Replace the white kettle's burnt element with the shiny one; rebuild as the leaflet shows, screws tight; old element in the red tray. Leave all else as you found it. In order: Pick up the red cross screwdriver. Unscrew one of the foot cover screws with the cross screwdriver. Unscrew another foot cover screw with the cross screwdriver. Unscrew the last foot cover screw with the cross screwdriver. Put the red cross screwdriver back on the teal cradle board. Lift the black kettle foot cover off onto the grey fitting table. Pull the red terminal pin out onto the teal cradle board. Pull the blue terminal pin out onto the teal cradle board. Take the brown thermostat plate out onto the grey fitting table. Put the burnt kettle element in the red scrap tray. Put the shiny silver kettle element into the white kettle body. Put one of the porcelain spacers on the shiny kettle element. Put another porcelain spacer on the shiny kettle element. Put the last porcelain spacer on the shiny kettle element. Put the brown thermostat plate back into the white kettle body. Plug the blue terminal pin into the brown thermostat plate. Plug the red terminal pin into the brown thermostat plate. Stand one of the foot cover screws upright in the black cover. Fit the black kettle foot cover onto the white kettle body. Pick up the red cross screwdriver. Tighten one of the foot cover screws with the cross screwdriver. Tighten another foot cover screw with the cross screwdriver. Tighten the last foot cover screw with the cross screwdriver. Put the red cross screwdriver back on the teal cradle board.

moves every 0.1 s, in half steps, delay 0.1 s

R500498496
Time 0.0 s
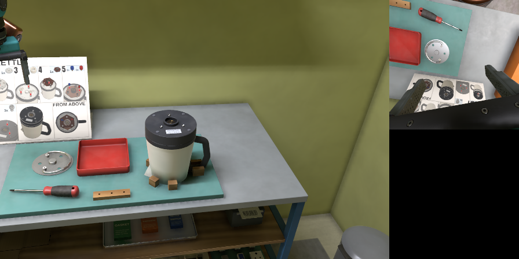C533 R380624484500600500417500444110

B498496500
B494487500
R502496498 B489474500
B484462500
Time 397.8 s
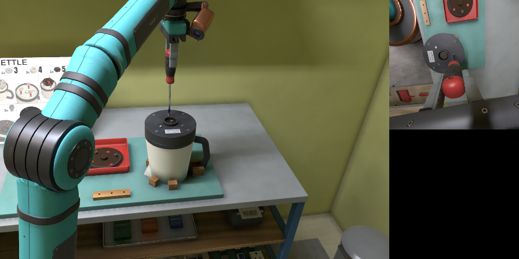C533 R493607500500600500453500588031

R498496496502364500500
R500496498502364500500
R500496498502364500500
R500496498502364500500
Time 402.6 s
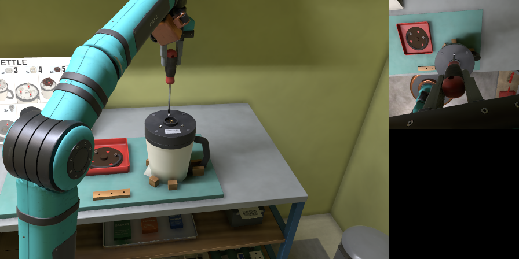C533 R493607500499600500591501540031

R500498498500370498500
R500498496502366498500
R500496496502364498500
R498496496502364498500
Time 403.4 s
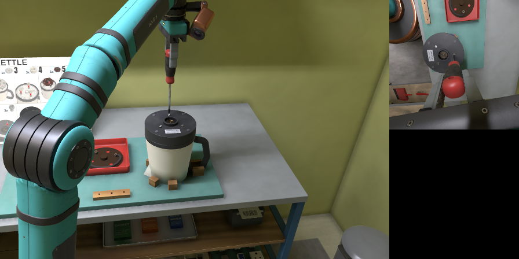C533 R493607500500600500449500586031

R498496496502364500500
R498496498502364500500
R498498498502364500500
R500498496502364500500
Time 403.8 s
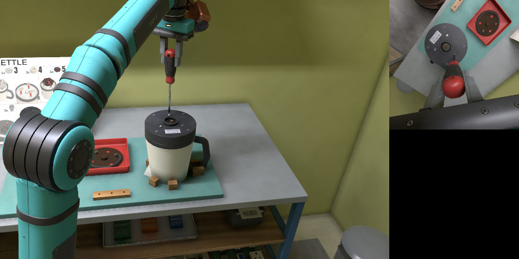C533 R493607500500600500402500522031

R500498496500364500500
R500496496500364500500
R498496498500366500500
R498496498500366500500
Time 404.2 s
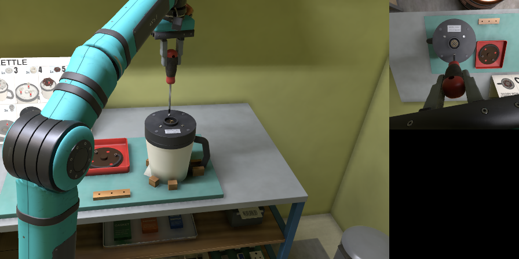C533 R493607500500600500412500453031

R498496496500364500500
R498496496500364500500
R498496496500364500500
R500496498500364500500
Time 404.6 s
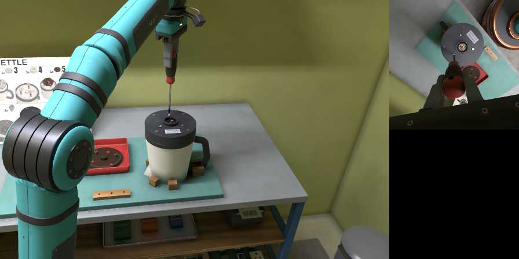C533 R493607500500600500474500403031

R500498498500364500500
R500504496500392500500
R498512496500438500500
R498512496500504500500
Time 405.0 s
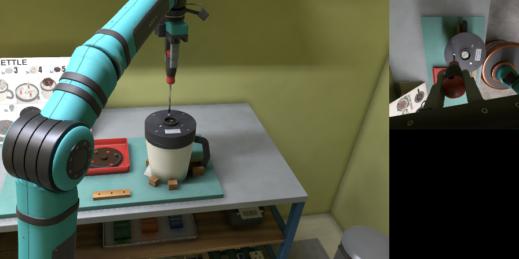C533 R493608500500600500548500412031

R498508498500566500500
R500502498500608500500
R500500498500628500500
R500500496500634500500
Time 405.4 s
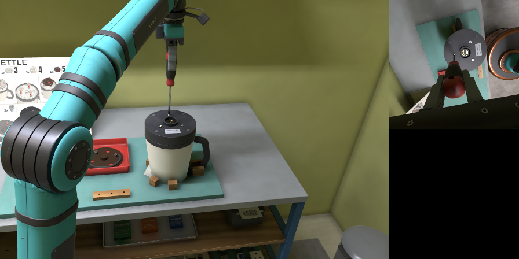C533 R493609500500600500499500400031

R500500496500636500500
R500500496500636500500
R500500496500638500500
R500500496500638500500
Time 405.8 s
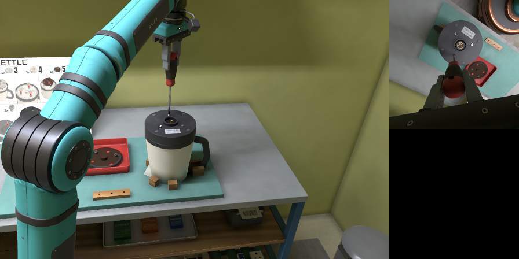C533 R493609500500600500427500432031

R498500496500638500500
R498500496500636500500
R498500496500636500500
R498500496498636500500
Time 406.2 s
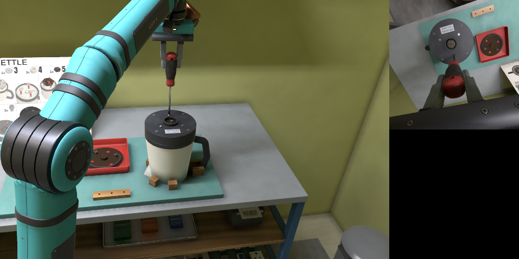C533 R493609500500600501400500497031

R498500496498636500500
R498500498498636500500
R498500496500638500500
R498500496500638502500
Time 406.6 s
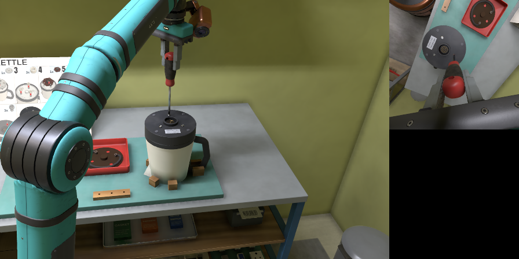C533 R493609500500600500429500570031

R500500496500638502500
R500500498500636502500
R498500498498636502500
R498500498500636500500
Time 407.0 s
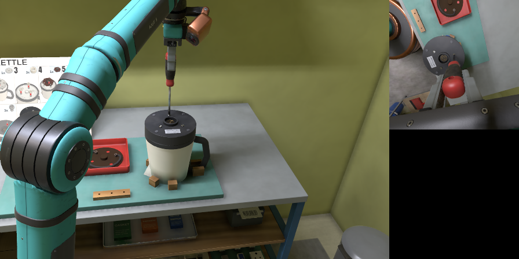C533 R493609500500600501503499600031

R498500498500638500500
R498500496500638502500
R500500498500638502500
R500500498500616502500
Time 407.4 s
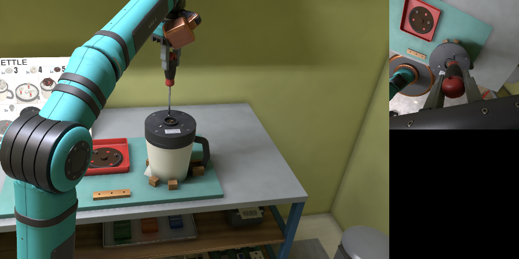C533 R493609500500600500575500566031

R500500498500572502500
R498500496500532500500
R498500496500510500500
hold
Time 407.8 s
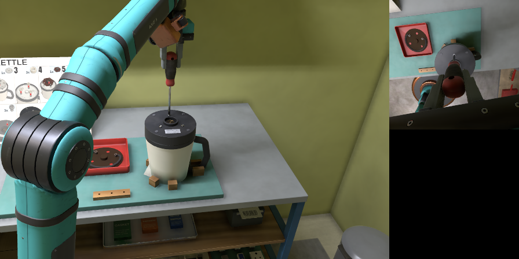C533 R493609500500600500595500530031

hold
R500490498
R500482496500492500500
R500480496500454500500
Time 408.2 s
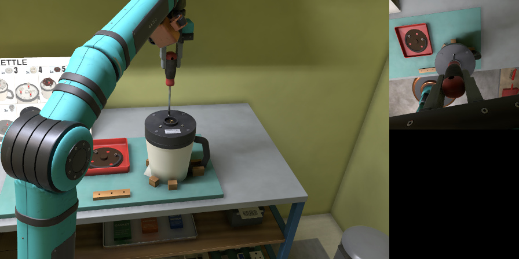C533 R493608500500600500595500531031

R498486496500412500500
R498494496500380500500
R500498498500368500500
R500498496502366500500
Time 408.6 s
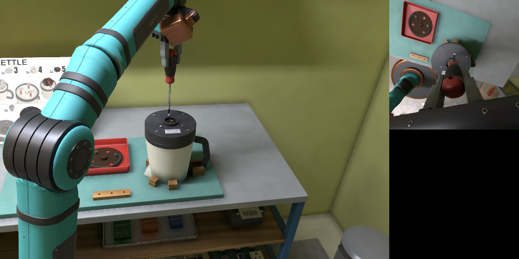C533 R493607500500600500568500573031

R500496498502366500500
R498496496502366498500
R498496498500364498500
R498498496500364498500
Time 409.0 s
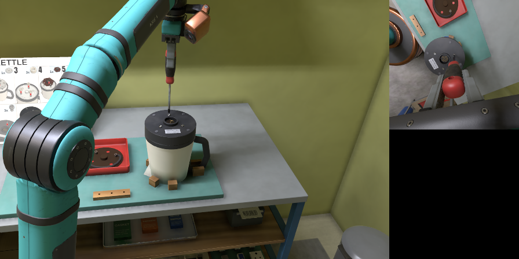C533 R493607500500600500494500600031

R500498498500364500500
R500496496502364500500
R500496496502364500500
R500496496502364500500
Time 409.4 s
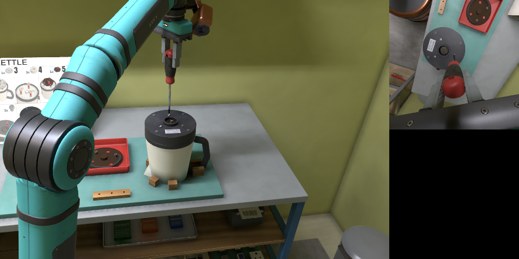C533 R493607500500600500417500556031

R498496498500364500500
R498496498500366500500
R498496498500366500500
R500498496502364500500
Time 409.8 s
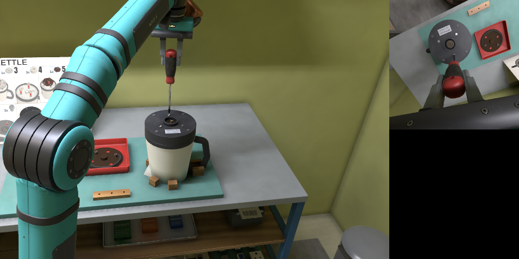C533 R493607500500600500401500488031

R500498496502364500500
R500496496500364500500
R498496496500364500500
R498496498500364500500
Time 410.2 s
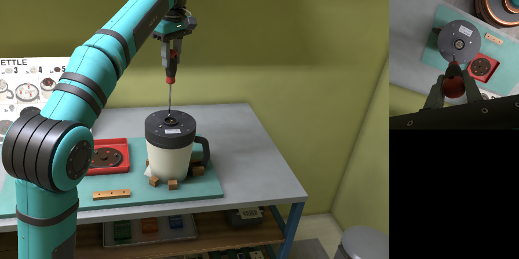C533 R493607500500600501441501419031

R498496496500364500500
R500496496500364500500
R500498496500368500500
R500504498500402500500
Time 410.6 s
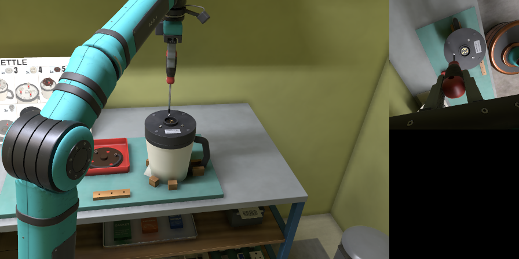C533 R493607500500600501528501404031

R498512498
R498512498498516500500
R498508496498576500500
R498502496500614500500
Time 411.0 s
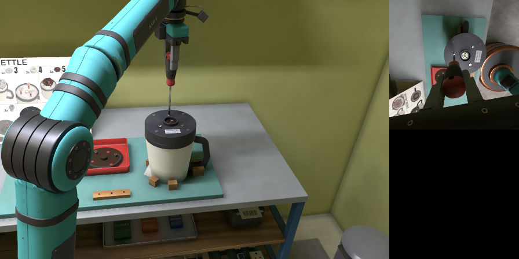C533 R493609500500600500540500408031

R500500496500630500500
R500500496500636500500
R500500496500638500500
R500500496500638500500
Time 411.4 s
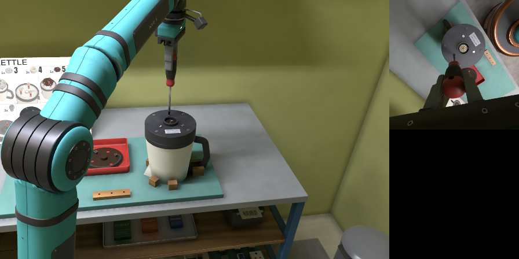C533 R493609500500600500456500410031

R500500496500636500500
R500500496500636500500
R498500496500636500500
R498500496500636500500
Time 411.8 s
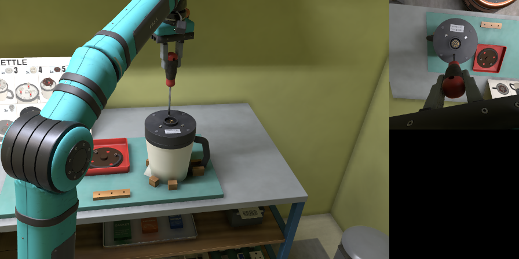C533 R493609500500600500408500461031

R498500496498636500500
R498500498498638500500
R498500498498638500500
R498500496500638500500
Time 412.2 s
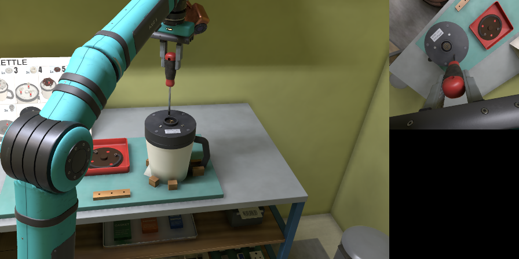C533 R493609500500600500409500540031

R500500496500636502500
R500500496500636502500
R498500498500624502500
R498500498498584500500
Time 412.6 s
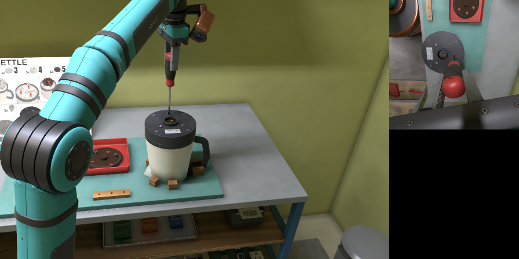C533 R493609500500600501466499594031

hold
hold
hold
hold
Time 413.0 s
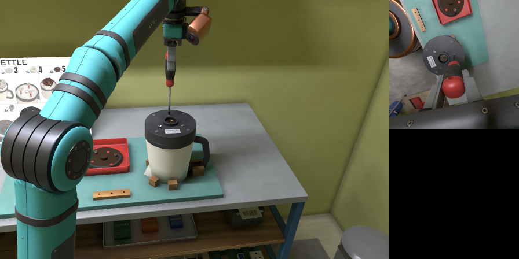C533 R493609500500600500491500600031

R498500496500540500500
R498500496500578500500
R498500496500608502500
R500500496500616502500
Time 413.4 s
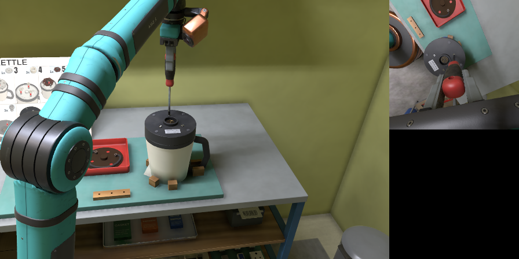C533 R493609500500600500526500597031

R500500498500618502500
R498500498500612502500
R498500498500580502500
R498500496500546500500
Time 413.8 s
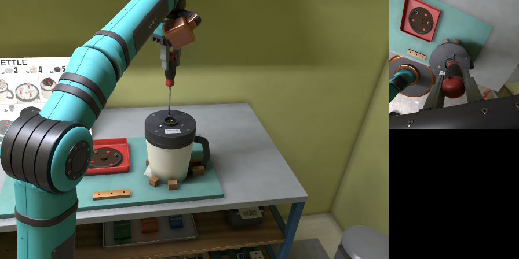C533 R493609500500600500573500568031

hold
hold
R500500498500506502500
hold
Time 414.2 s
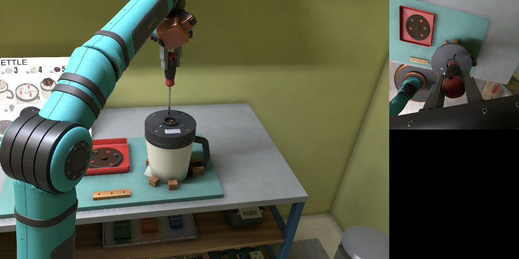C533 R493609500500600500580499560031

hold
R498486496
R498472496
R493452491500498500500
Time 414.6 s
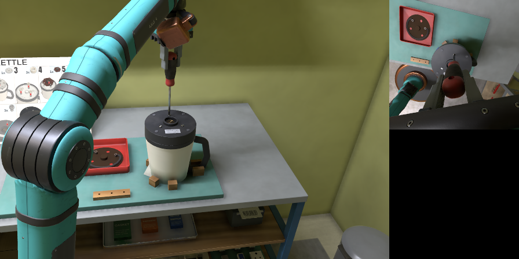C533 R493609500500600500581500559031

R483434488502486498500
R468438478501466494500
R453462471497444488500
R432484460494420483500
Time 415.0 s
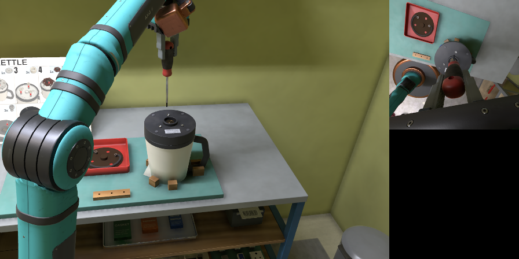C533 R489600498502600500573499568031

R413492450494400479500
R403500445496388477500
R401508445498382478500
R403520449504380478500
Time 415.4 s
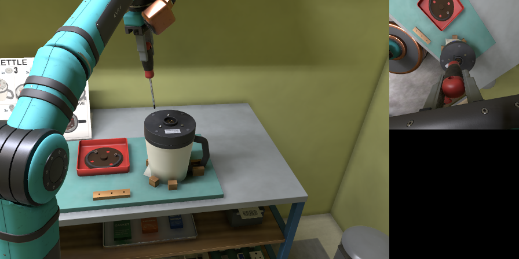C533 R473600489516599503514495599031

R406534456512380481500
R410550460522380486500
R413564464527380493500
R415576469532382497500
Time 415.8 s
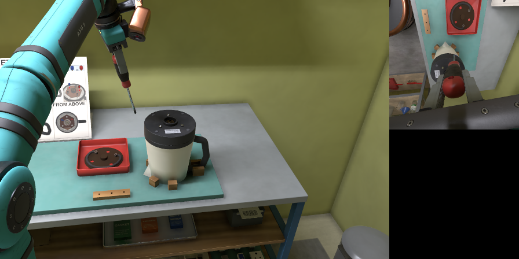C533 R459607484518596521452490587031

R417582471536384502500
R419584469536388504500
R423582469536390504500
R425580468536394506500
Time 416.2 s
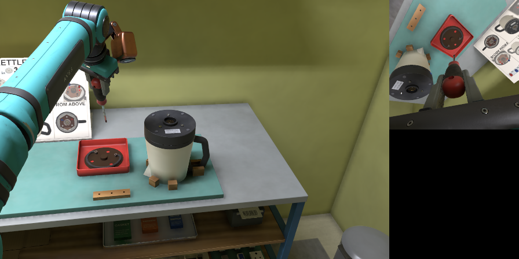C533 R444621479494590544408478533031

R425578468534396506500
R427578466534398506500
R427580464534396506500
R426582460534394506500
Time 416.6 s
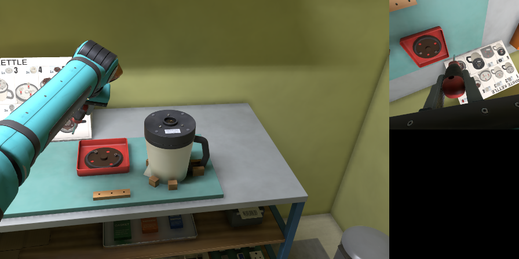C533 R431636473463580547408476468031

R424584456534388506500
R425586454534386506500
R427588452533386508500
R437584455529396507500
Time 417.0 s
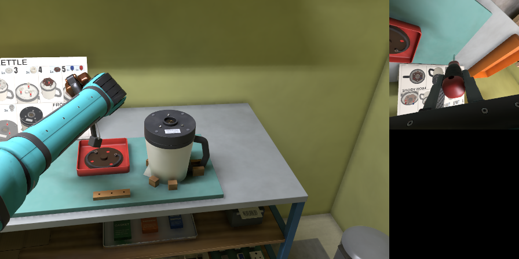C533 R418651466436572528449488415031

R454576465523420507500
R470564477513446505500
R483556486508470503500
R493550491504484502500
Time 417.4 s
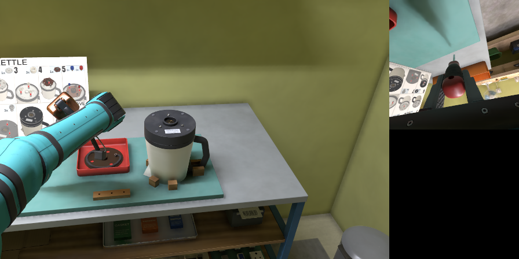C533 R410664460426567505492499400031

R496538496
R500526498
hold
R500504498
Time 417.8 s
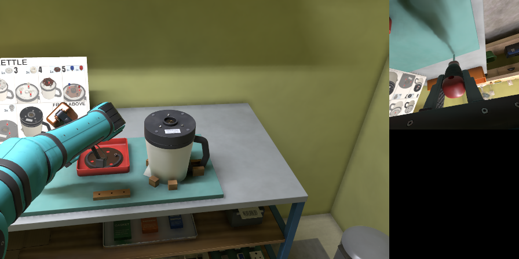C533 R409671460426567502497500400031

hold
hold
R500498498500500498508
R500500498
R508508499
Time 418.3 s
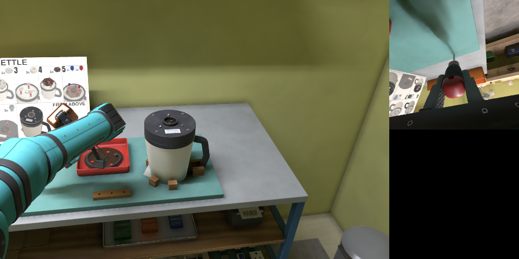C533 R409671460426567502497500400031

R516522498
R528542497500500500508
R538562498
R541574496500500498508
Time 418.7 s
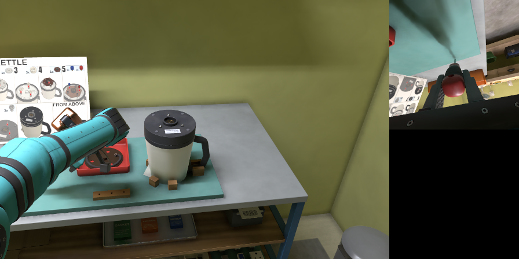C533 R413678460425566502497500400032

R539580496
R530576497
R522570498
R514554498
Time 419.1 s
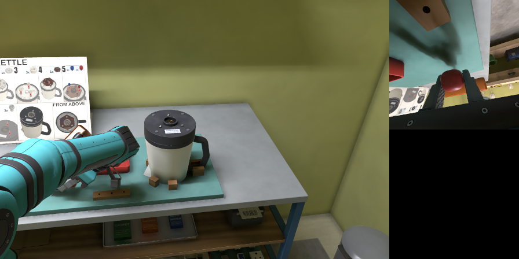C533 R419691460425566502497500400032

R510536497
R504518496
R502506496
hold
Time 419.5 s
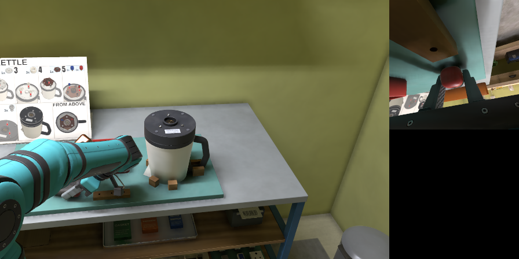C533 R420696460426567503497500400032

hold
R500500498500498500520
hold
hold
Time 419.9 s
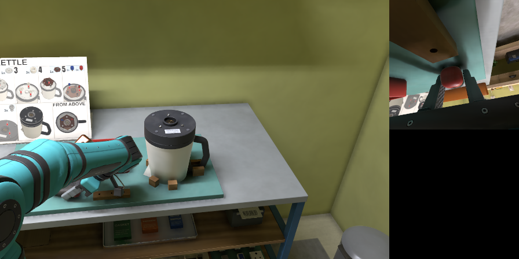C533 R420696459426567502497501400044

hold
R500490498
R500480498
R500460498
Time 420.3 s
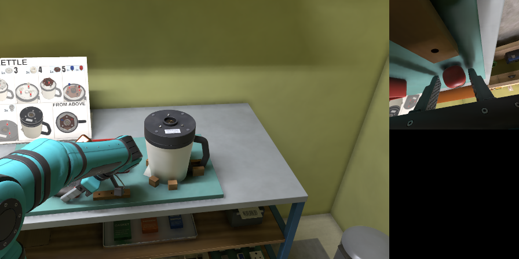C533 R420695460426567502498500400052

R500436496
R501420494501500494540
R503414492500502484540
R505418489499500474540
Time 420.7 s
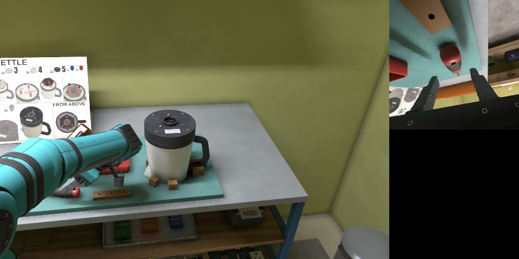C533 R420685459427568502498500400069

R508426485498500464530
R510432483499500458500
R512436481499500456500
R514436479501500456500
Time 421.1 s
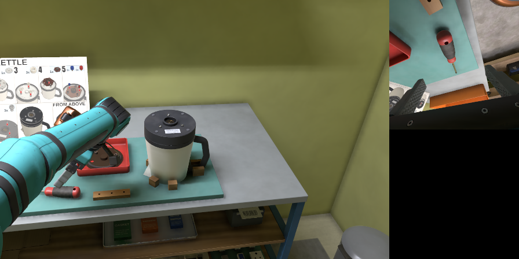C533 R422673457443582501498500400110

R514438479501500456500
R514436479501500456500
R514436479499500454500
R516436480499500456500
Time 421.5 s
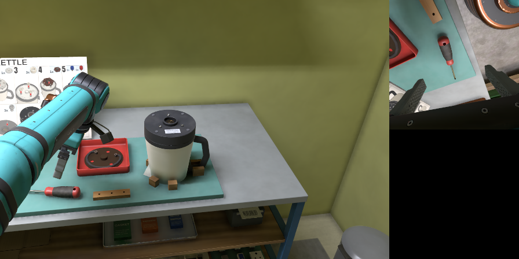C533 R424661453470596501498500400110

R514440479500500460500
R514446481500500464500
R512456485499500470500
R507466489498500478500
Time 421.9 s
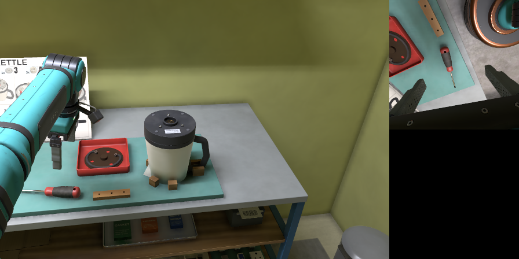C533 R426652451491600501498501400110

R505476492500500486500
R505484494499500492500
R502492496500500496500
hold
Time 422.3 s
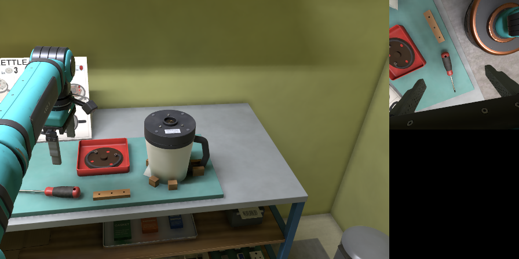C533 R427649450499600500498500400110

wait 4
R502500498
hold
hold
hold
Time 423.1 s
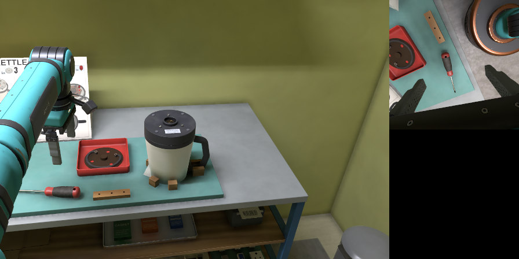C533 R427649449500600500498500400110

hold
hold
hold
hold
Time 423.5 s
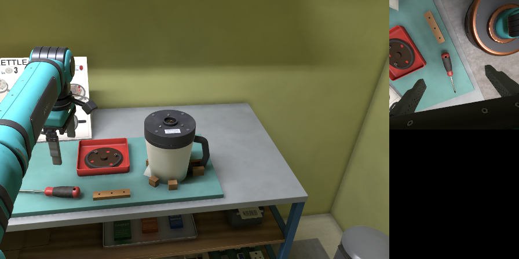C533 R427649449500600500498500400110

hold
hold
hold
hold
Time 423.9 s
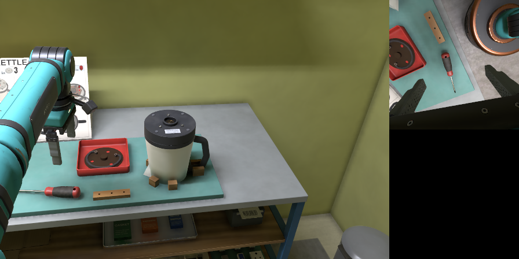C533 R427649449500600500498500400110

done
